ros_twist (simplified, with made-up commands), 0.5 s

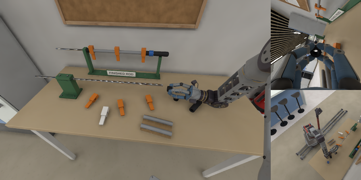R 787 281 128, -26 96 5, 32 14 -94, 4, tips 19 -10 145, 18 10 145, -18 10 145, -18 -10 145. Base. Head 30 44. Camera 292 231 561, 63 35 -69, 49 -87 0

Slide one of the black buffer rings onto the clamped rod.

twist: {linear: {x: 0.023, y: 0.034, z: 0.011}, angular: {x: 0.00, y: 0.00, z: 0.00}}
gripper: {position: 0.000}
thumb: {thumb_x: 0.000, thumb_y: 0.000, thumb_z: 0.000}
index: {index_x: 0.000, index_y: 0.000, index_z: 0.000}
middle: {middle_x: 0.000, middle_y: 0.000, middle_z: 0.000}
ring: {ring_x: 0.000, ring_y: 0.000, ring_z: 0.000}
cmd_vel: {linear: {x: 0.000, y: 0.000}, angular: {z: 0.000}}
head: {pan: 0.00, tilt: 0.00}
